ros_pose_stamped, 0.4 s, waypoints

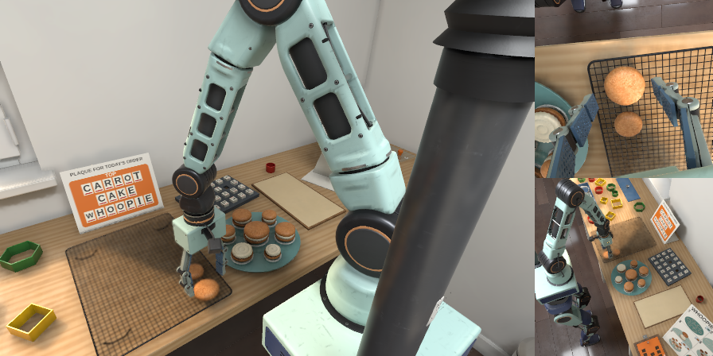R 344 152 62, 1 -1 -100, -16 99 -1, 79. Base. Camera -157 360 647, 69 -53 -50, -59 -80 3
pose: {position: {x: 0.3441, y: 0.1519, z: 0.0621}, orientation: {x: -0.083, y: 0.997, z: -0.003, w: 0.006}}
gripper: {position: 0.0794}
base: {forward: 0.0000, left: 0.0000, turn_left: 0.000}

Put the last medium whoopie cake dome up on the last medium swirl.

pose: {position: {x: 0.3407, y: 0.1528, z: 0.0571}, orientation: {x: -0.083, y: 0.997, z: -0.003, w: 0.006}}
base: {forward: 0.0000, left: -0.0001, turn_left: 0.000}
